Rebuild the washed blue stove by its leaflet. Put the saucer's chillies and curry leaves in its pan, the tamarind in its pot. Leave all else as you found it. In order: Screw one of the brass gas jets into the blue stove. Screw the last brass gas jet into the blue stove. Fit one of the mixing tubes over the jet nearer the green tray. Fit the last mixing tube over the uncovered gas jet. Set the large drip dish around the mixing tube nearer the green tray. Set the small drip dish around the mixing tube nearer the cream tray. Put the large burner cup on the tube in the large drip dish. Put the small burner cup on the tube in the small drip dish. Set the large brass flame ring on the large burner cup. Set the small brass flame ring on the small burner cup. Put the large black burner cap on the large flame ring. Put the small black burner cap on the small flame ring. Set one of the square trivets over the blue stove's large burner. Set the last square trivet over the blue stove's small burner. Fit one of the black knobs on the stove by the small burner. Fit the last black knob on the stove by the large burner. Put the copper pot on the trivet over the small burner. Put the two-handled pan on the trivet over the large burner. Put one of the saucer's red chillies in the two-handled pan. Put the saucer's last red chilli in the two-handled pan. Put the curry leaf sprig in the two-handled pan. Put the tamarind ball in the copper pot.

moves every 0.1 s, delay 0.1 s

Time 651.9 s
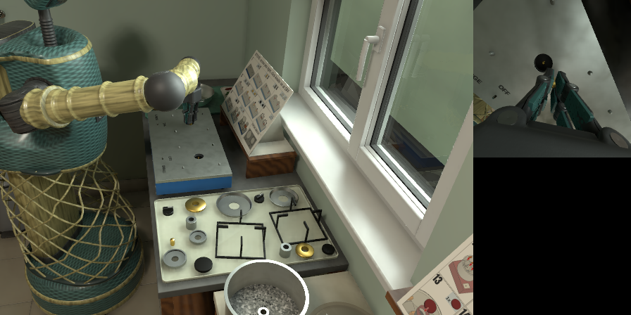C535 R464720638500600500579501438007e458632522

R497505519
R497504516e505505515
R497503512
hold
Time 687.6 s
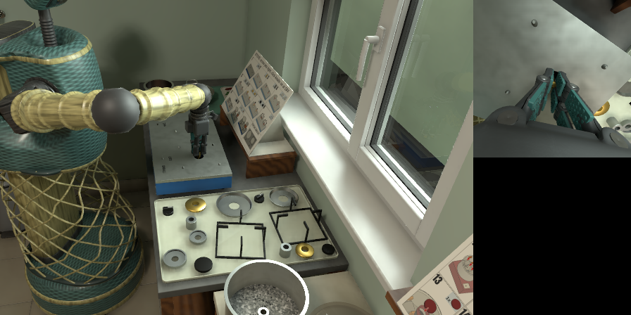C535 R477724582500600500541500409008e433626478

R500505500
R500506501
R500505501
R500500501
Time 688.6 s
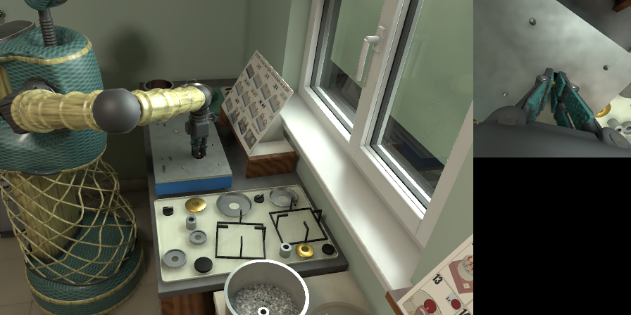C535 R477725582500600500541500409008e434626478

R499500501500542500500e499489506
R499500501500551500500
R499500501500553500500e499488507
R500500501500553500500
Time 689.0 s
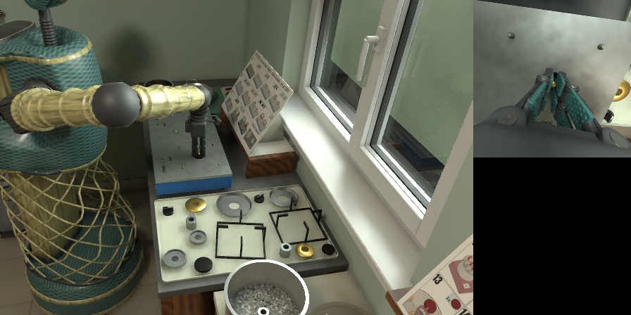C535 R477725582500600500494500400008e433622480

R500500501501552500500e498485509
R499500501501552500500e498485510
R500500501500554501500
R500500501500554501500e498482512
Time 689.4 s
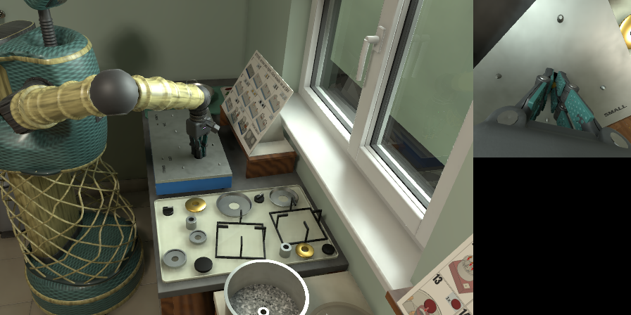C535 R477725582500600500419500441008e432613485

R499500502500555500500e498483513
R499500502500555500500
R499500502500555500500e496479514
R499500502500554500500
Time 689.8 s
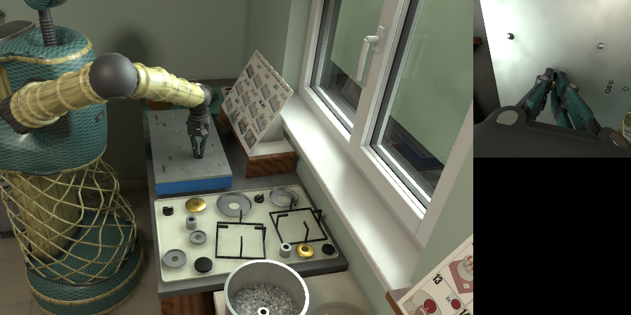C535 R477725582500600499400500509008e431607490

R499500502501554500500e496479518
R499500502501555500500
R500500502501555501500e495477523
R499500502500554501500e495477525
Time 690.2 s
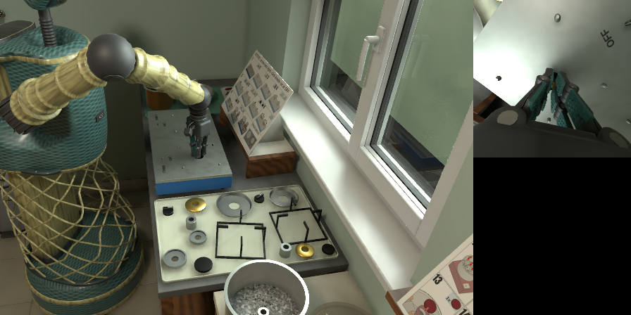C535 R477725582500600500437500578008e429597497

R499500502500554500500
R499500502500554500500e494475531
R499500502500555500500
R499500502500555500500e493476536
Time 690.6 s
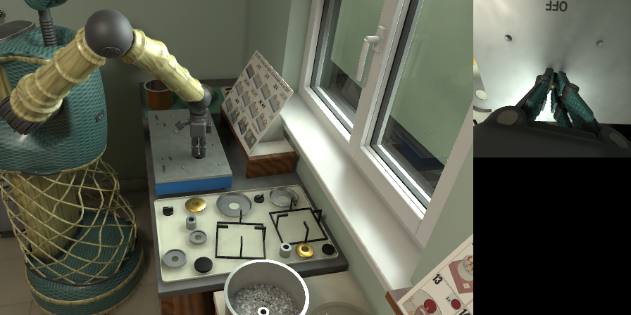C535 R477725582500600500513500599008e426587509

R499500502500555500500
R499500502501554500500
R499500502501554500500e491480543
R499500502500554501500
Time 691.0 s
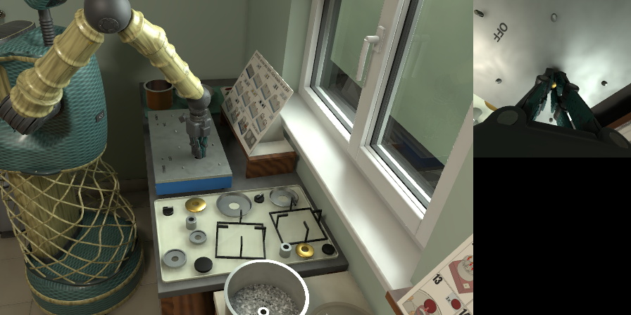C535 R477725582500600500581500559008e423577525

R499500502500554501500e492485545
R500500502500539500500
R500500502500517500500
hold
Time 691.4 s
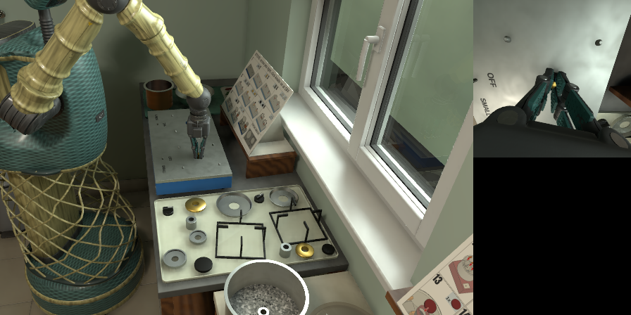C535 R477725582500600500600500491008e419570541

hold
R499500502500478500514e504506483
R499500502500456500500e508513464
R499500502500447500500e510518456
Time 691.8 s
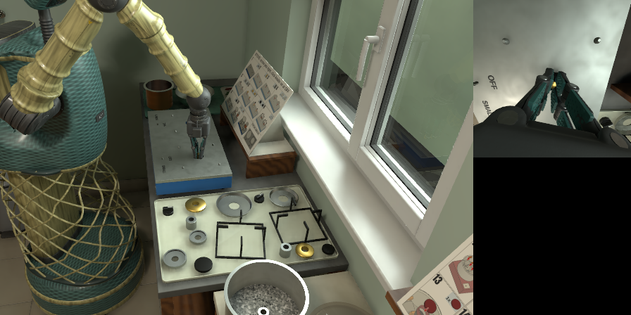C535 R477725582500600500600500499008e419571540

R500500500500445500500
R500500500500447500500e510522456
R500500501500447500500
R500500500500447500500e509525461
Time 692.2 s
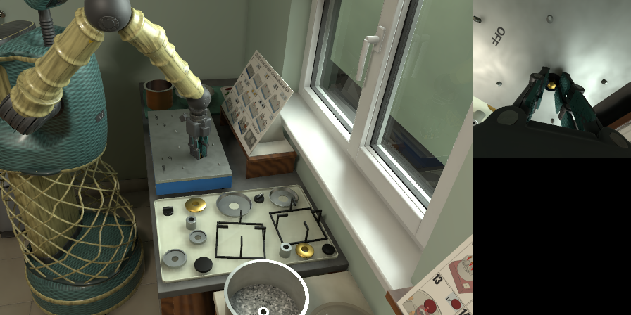C535 R477725582500600500564500577022e424581518

R500500500500447500500
R500500500500447500500e508526466
R500500500500448500500e508527470
R500500500500448500500e507526472
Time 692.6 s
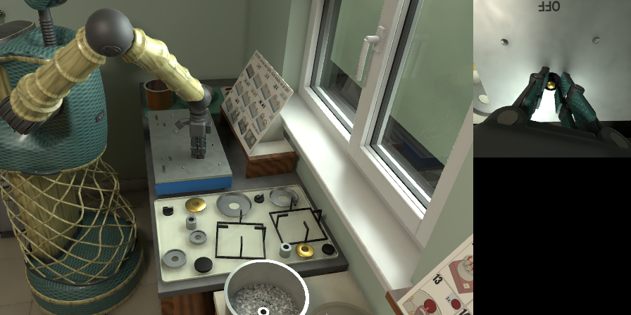C535 R477725582500600500500500600022e427589506

R500500500500447500500
R500500500500447500500e505524478
R500501500500448500500e505524479
R499501500500447500500e505524481
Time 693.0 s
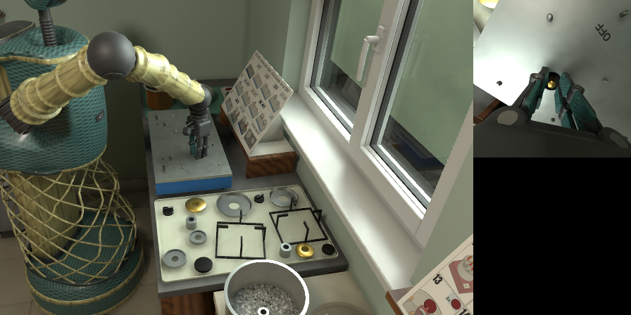C535 R477725582499600500423500564022e430602493

R500500500500447499500
R500500501500446499500e504521485
R500500501500447500500
R500501500500448500500e503520487
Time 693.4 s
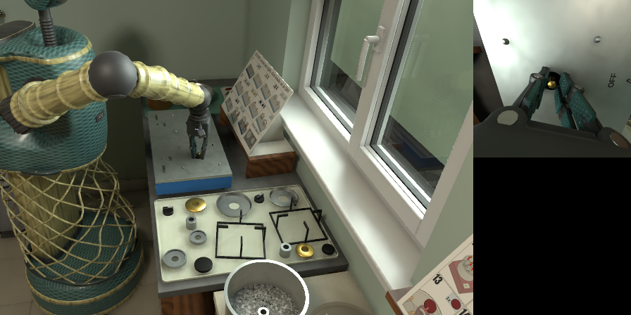C535 R477725582500600500400500491022e432611487

R500500500500447500500e503520487
R499500500500447500500
R500500500500447499500e502516491
R500500501500447499500e502518490
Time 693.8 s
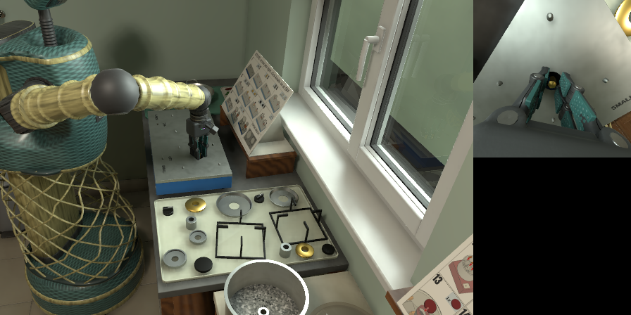C535 R477726582500600500436500423022e433618482

R500500500500450500500
R500500500500468500500
hold
hold
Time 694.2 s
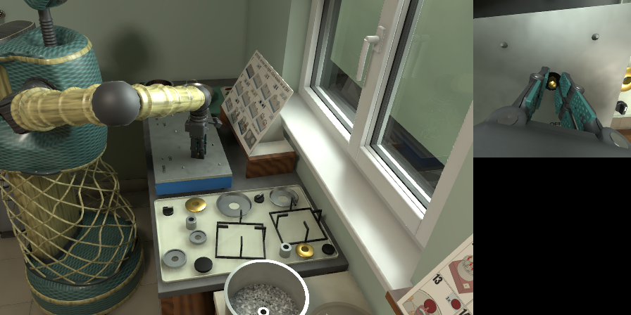C535 R477726582500600500488500401022e433622480

R499500500500500500484
hold
hold
hold
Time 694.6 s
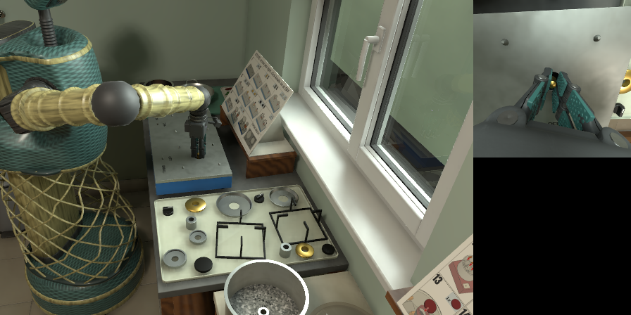C535 R477726582500600500488500401009e433622480

hold
hold
R500499501500522500500e500497503
R500500501500544500500
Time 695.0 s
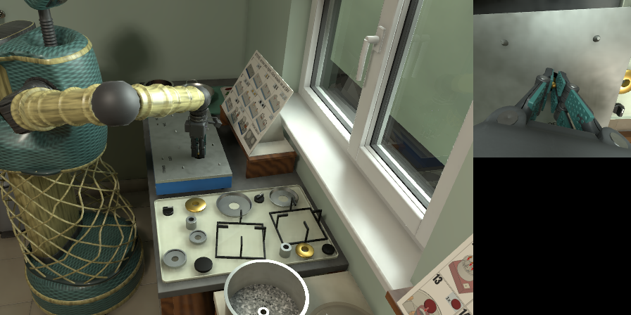C535 R477726582500600500485500401008e433622480

R500499501500552500500e499485509
R500499501500553500500
R500499501500554500500e498484510
R500500501500553500500
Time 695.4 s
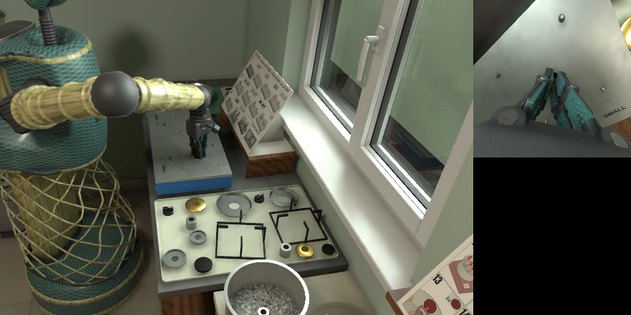C535 R477726582500600499420500440008e432615484

R500500501501553500500e497483511
R500500501501553500500
R500500501500553501500e497481514
R500500501500552501500e497482515
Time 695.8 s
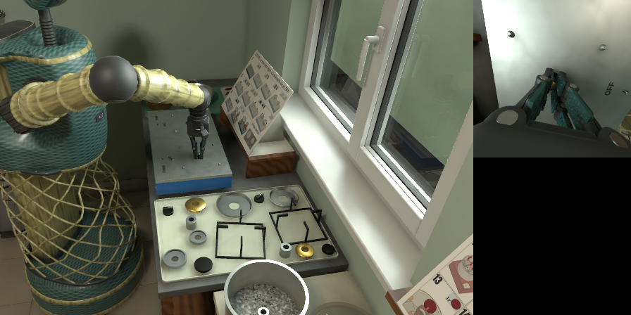C535 R477726582500600500400500505008e431608488

R500500501500553500500e496480516
R500500501500553500500
R500500501500553500500e495477520
R499500501500550500500
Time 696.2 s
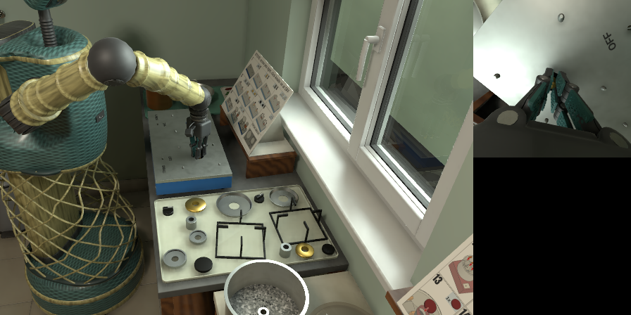C535 R477726582500600500433500574008e430600496

R499500501500538500500e496483516
R499500501500526500500
R499500501500519500500
R499500501500517500500
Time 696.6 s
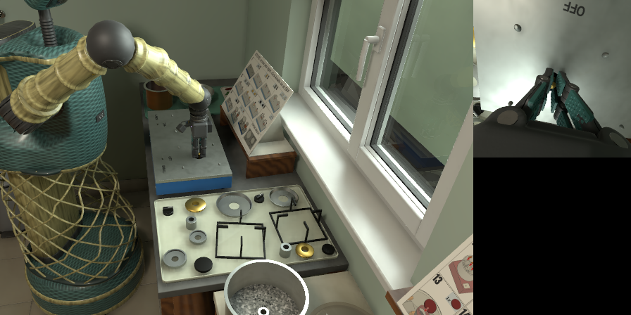C535 R477726582500600500485500599008e428592503

R499500501500517500500e498493508
R499500501500519500500
R499500501500532500500e496486518
R499500501500545500500
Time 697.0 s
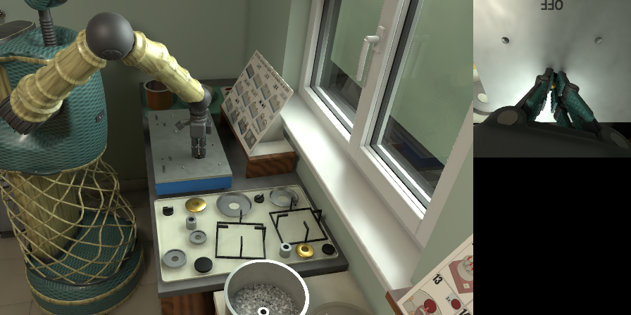C535 R477726582500600500512500599008e427589507

R499500501500551500500e493477534
R499500502500553500500
R499500502500553500500
R499500502500553500500e491480541
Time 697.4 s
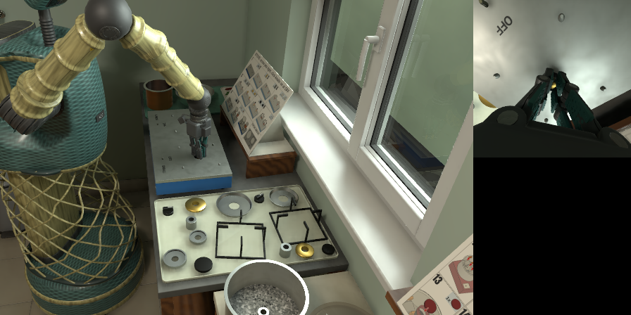C535 R477726582500600500574500567008e424579521

R499500502500553500500
R499500502501550500500
R499500502500531500500
R499500502500511500500
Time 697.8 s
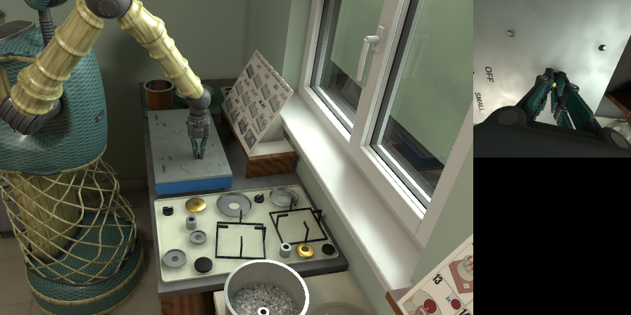C535 R477726582500600500600500490008e419571541

hold
hold
R500500500500500500500
hold
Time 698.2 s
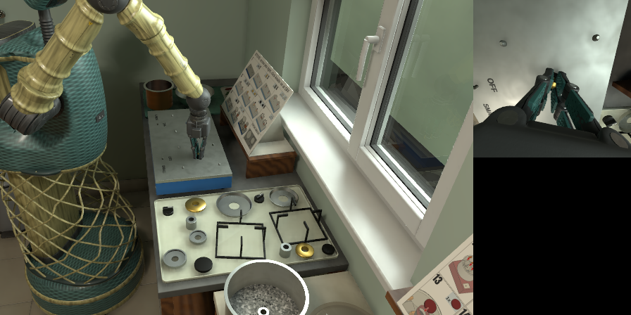C535 R477726582500600500599500486008e419571542

hold
hold
R499500502500477500514
R499500502500454500500e509514463
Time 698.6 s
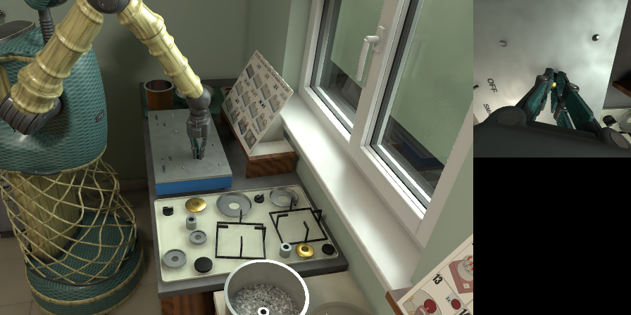C535 R477726582500600500599500490009e420571539

R499500501500446500500
R500500499500446500500e510521455
R500500501500446500500
R500500501500446500500e510526458
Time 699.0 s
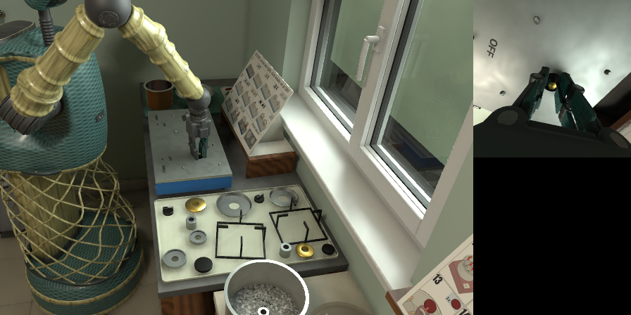C535 R476726582500600500577500564022e424580520

R500500500500446500500
R500500499500446500500e508527463
R500500500500446500500e508527467
R500500500500445500500e507527470
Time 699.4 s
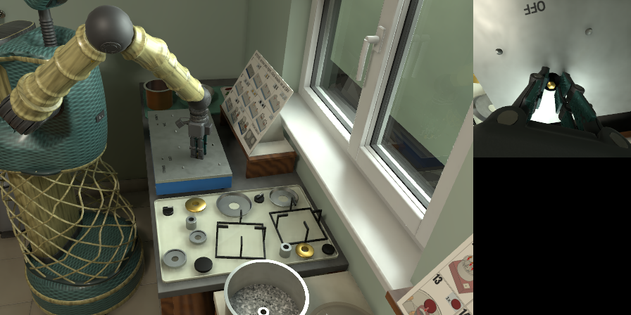C535 R477726582500600500518500598022e427588508

R500500500500446499500e506525473
R500500500500447499500
R500500500500445500500e506524479
R500500501499445500500e506525481
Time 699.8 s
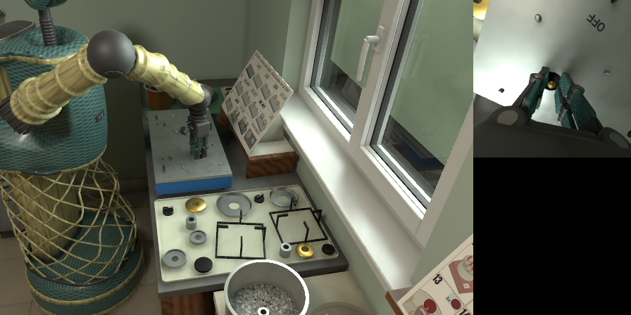C535 R477726582500600500442500581022e429598497

R500501500500446500500
R499500500500446500500e504522484
R499500500500445500500
R500500500500446499500e503520487
